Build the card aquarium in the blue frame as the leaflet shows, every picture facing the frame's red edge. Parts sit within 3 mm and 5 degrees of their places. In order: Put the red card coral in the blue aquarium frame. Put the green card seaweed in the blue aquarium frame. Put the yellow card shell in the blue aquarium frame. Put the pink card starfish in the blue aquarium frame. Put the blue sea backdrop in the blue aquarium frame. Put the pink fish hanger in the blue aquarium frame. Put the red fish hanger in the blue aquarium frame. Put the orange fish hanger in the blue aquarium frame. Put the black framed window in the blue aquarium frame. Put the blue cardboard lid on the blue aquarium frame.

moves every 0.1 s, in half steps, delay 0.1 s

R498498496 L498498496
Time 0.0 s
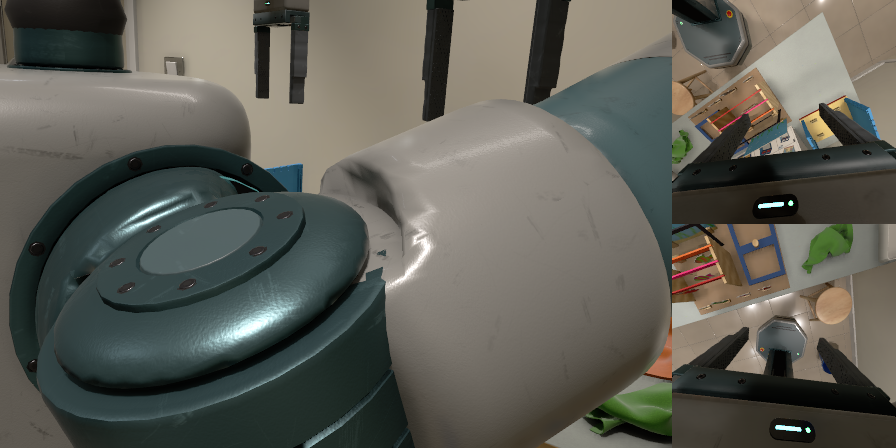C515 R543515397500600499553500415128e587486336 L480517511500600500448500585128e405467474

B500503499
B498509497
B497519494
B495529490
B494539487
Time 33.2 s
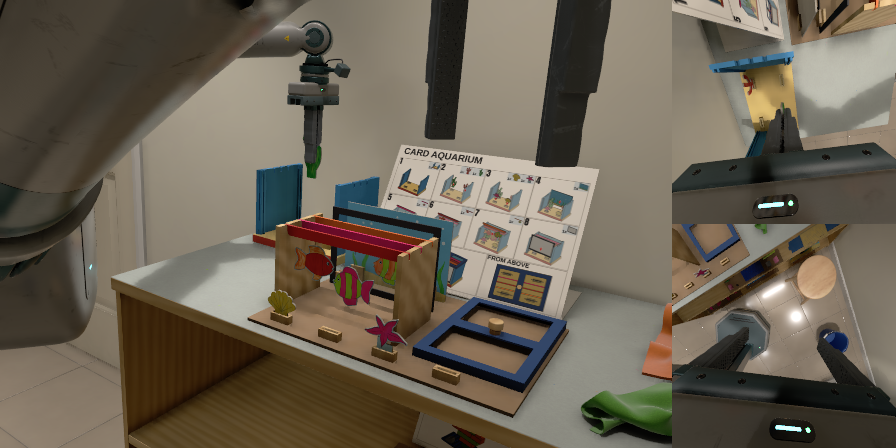C515 R533514350500600499535499406128e502483280 L494554574500600499441499419003e409494568

L482584638e517548512
L483608611e516562515
L488626580
L491634552
L495616528
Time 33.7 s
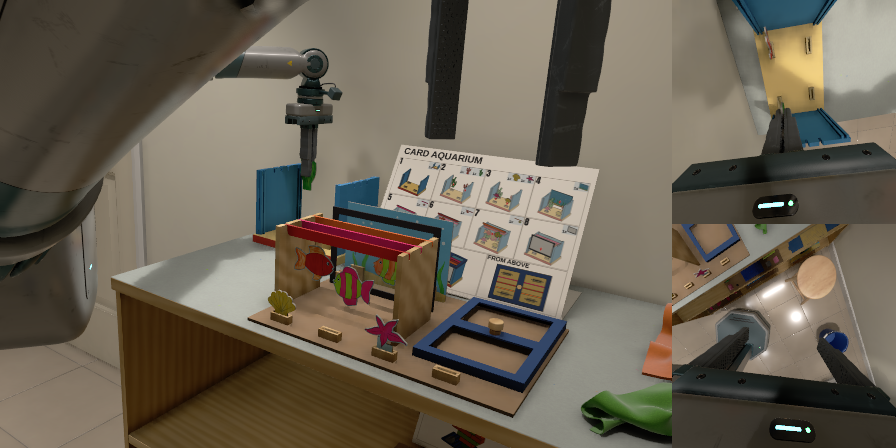C515 R533514350500600499535499406128e502483280 L490569600500600499441499420003e410504571

L497590512
L499554503
hold
hold
hold
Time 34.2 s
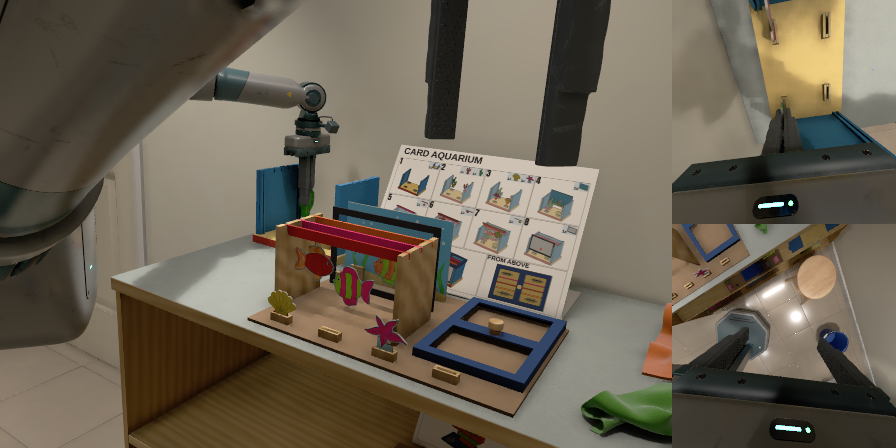C515 R533514350500600499535499406128e502483280 L490587603500600501441500419003e411511572

hold
hold
hold
L498496496
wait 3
L498498496
L498502496
L498508496
L498512496
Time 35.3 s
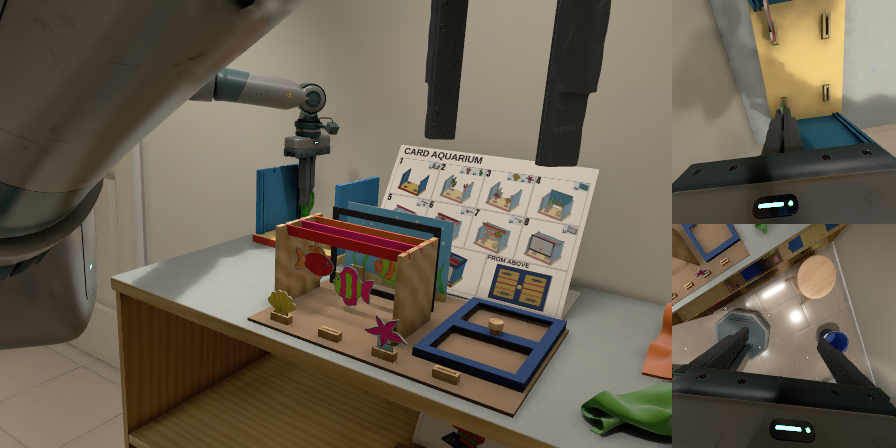C515 R533514350500600499535499406128e502483280 L490587603500600501441501419003e411511572

L498514496
L497512497
L497512499
L497512499
L499512498
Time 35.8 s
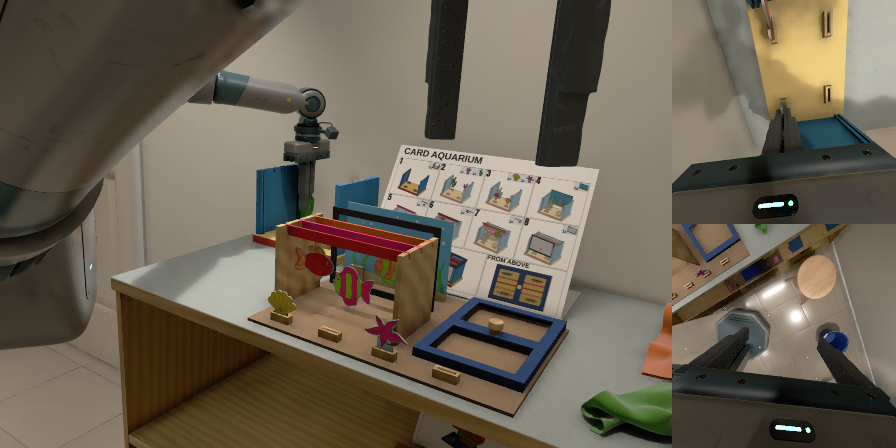C515 R533514350500600499535499406128e502483280 L490590603500600501441500419003e411512572

L499514498
L499514498500500500515
L499510498500500500506
hold
hold
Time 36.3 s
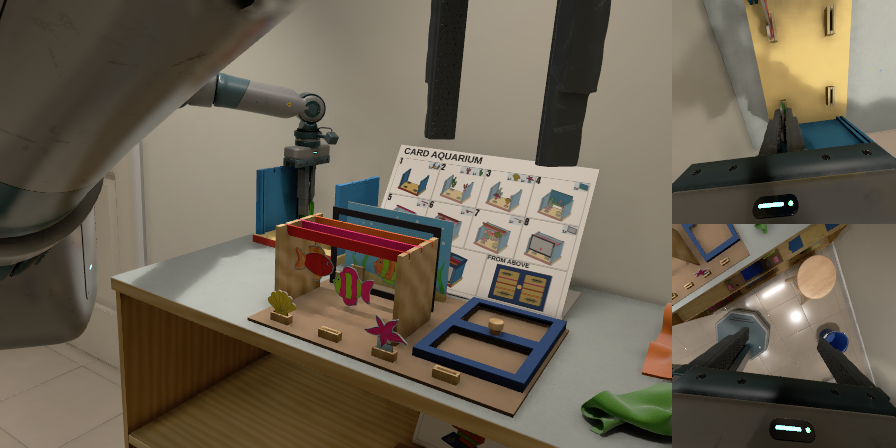C515 R533514350500600499535499406128e502483280 L490593603500600501441500419008e411513572

hold
hold
hold
hold
hold
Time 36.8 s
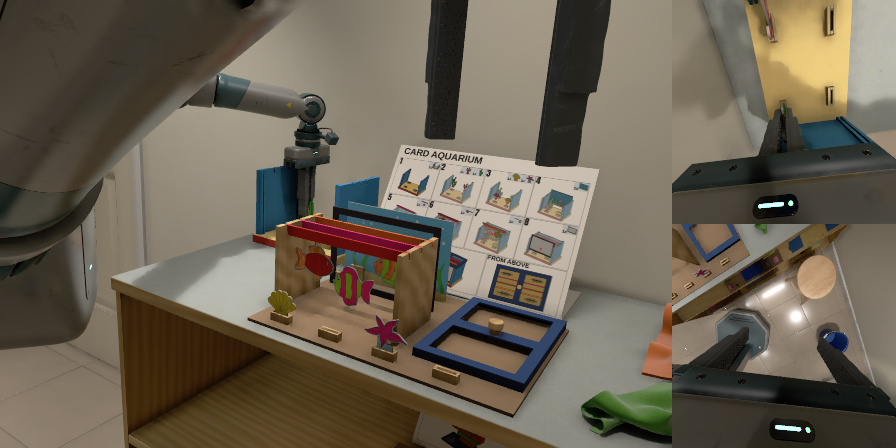C515 R533514350500600499535499406128e502483280 L490593603500600501441500419008e411513572

L497480499500500500521
L497458499
L499420498e502468495
L498386496e503454492
L499358487
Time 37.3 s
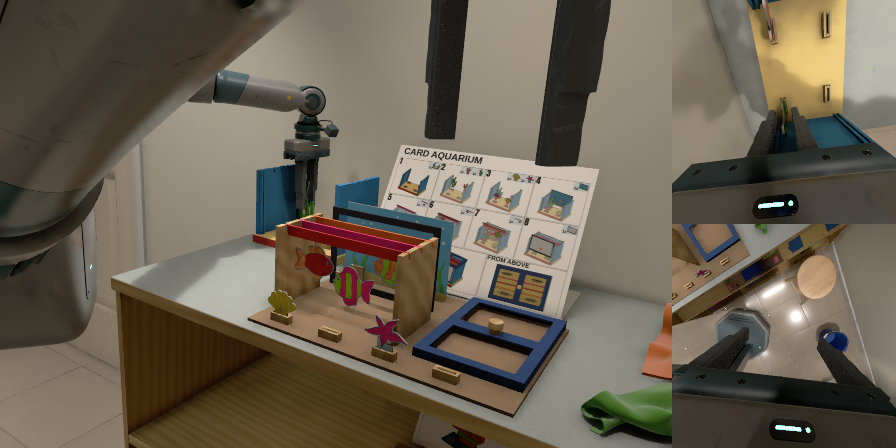C515 R533514350500600499535499406128e502483280 L490586603500600500441500419029e411512572

L499348474
L498370437500500500500
L498402400
L496440361
L494466338500498500503e477482497
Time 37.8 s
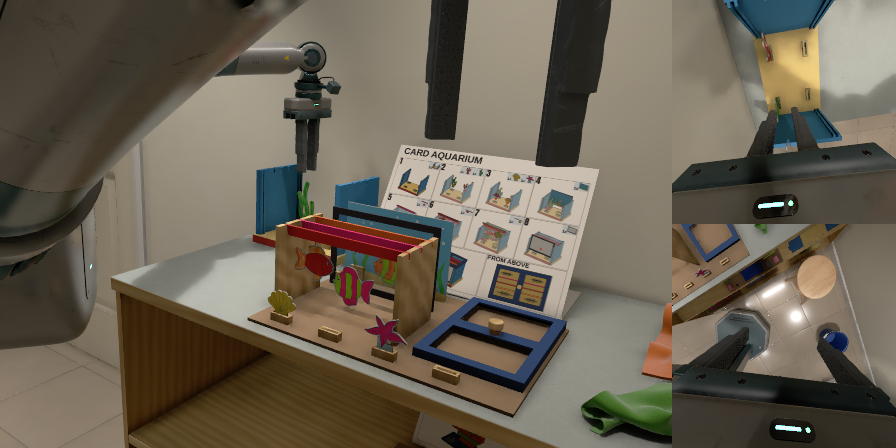C515 R533514350500600499535499406128e502483280 L490562593501600501441501419029e408502571

L494482323e485480496
L494490314498498501500
L495494311496498502496
L495494311
L493494312e536468488
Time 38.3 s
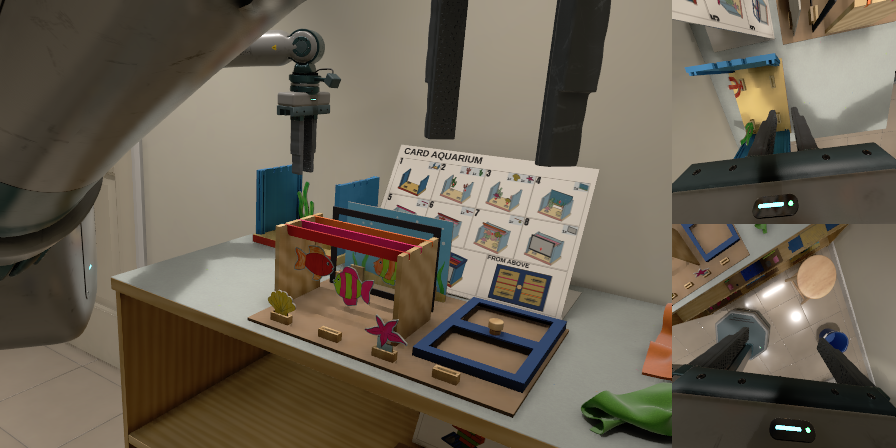C515 R533514350500600499535499406128e502483280 L489558560500600502442502419028e405499570

L493494312e547458483
L493492312e559446475
L493492312497498499500e572444469
L495494311e584438462
L495494311e595436452
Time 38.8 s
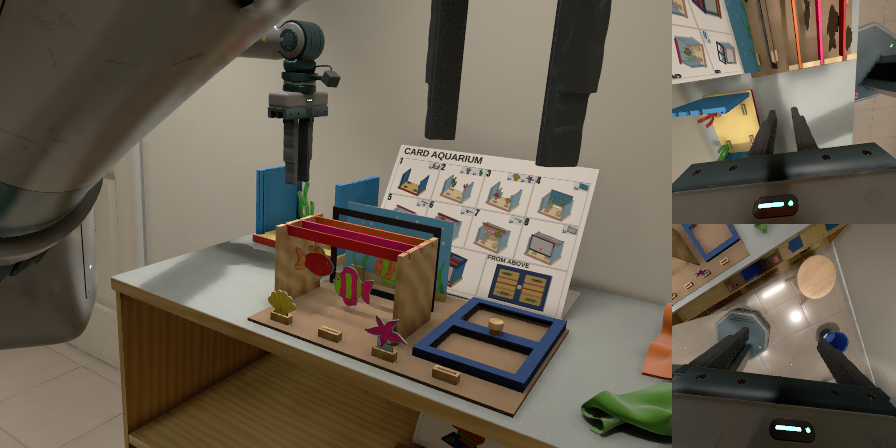C515 R533514350500600499535499406128e502483280 L488557524500600502442502418028e413491566

L495498311496498502500e606432443
L494504314496498502503e614434432
L494524323e621444427
L493548336496498500496e623460424
L493580360e622486431
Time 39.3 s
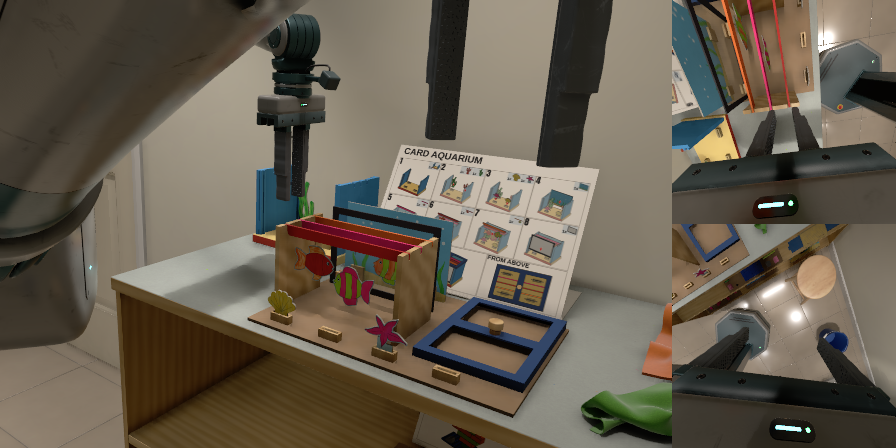C515 R533514350500600499535499406128e502483280 L488558489500600502443502418031e433477555

L493604389e618512440
L495624421e607538455
L496630449e594556470
L496614471
L496588486
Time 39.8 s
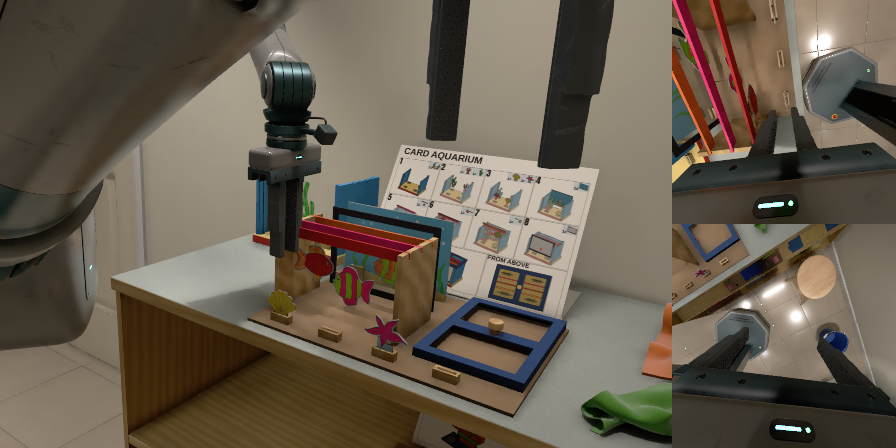C515 R533515349500600499535499406128e502483280 L487579471500600501444501417027e455478543

L495554494
hold
hold
hold
hold
